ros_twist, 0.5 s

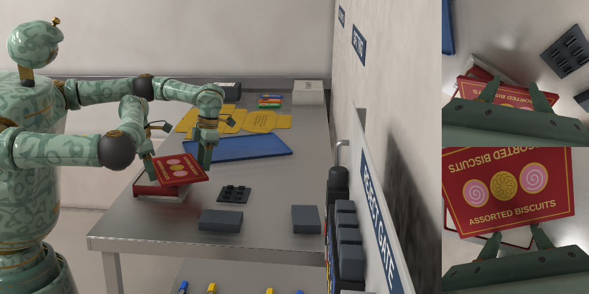R 458 22 66, 15 5 -99, 29 -96 -1, 60. L 620 66 73, -15 -5 -99, 30 -95 0, 60. Base. Camera 677 -1336 651, 0 94 -35, 100 -1 -3

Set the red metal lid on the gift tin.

right_twist: {linear: {x: -0.071, y: 0.092, z: 0.000}, angular: {x: -0.01, y: 0.01, z: -0.69}}
right_gripper: {position: 0.060}
left_twist: {linear: {x: -0.064, y: -0.014, z: 0.000}, angular: {x: 0.01, y: 0.00, z: -0.71}}
left_gripper: {position: 0.060}
cmd_vel: {linear: {x: 0.000, y: 0.000}, angular: {z: 0.000}}
